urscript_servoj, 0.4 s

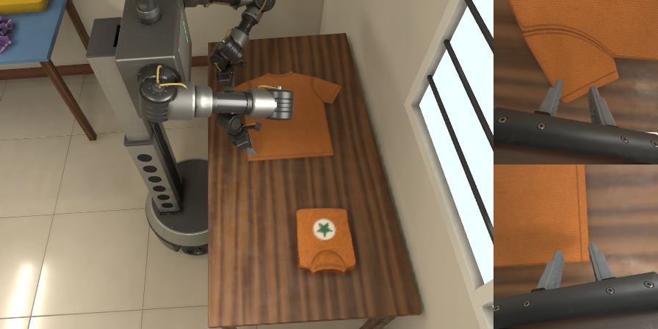R joints 76 -4 -137 124 -76 -54 38, 338 -121 57, 38 1 -93, 15 -99 5, 40. L joints 72 19 -134 135 -69 -55 17, 264 215 55, 15 0 -99, -15 -99 -2, 40. Torso joints 838. Base. Camera 329 -1057 1427, -1 53 -85, 100 -5 -4
servoj([1.3273, -0.0721, -2.3921, 2.1642, -1.3281, -0.9339, 0.6569]) # right
rq_move(162) # right
servoj([1.2495, 0.3278, -2.3366, 2.3541, -1.1979, -0.9525, 0.2958]) # left
rq_move(162) # left
set_torso([0.838])
set_base([0.000, 0.000, 0.0000])

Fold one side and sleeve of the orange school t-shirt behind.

servoj([1.2816, -0.1664, -2.4784, 2.1363, -1.3905, -0.9805, 0.9630]) # right
servoj([1.1930, 0.2825, -2.3929, 2.3467, -1.2316, -1.0479, 0.5242]) # left
set_base([0.000, 0.000, -0.0001])
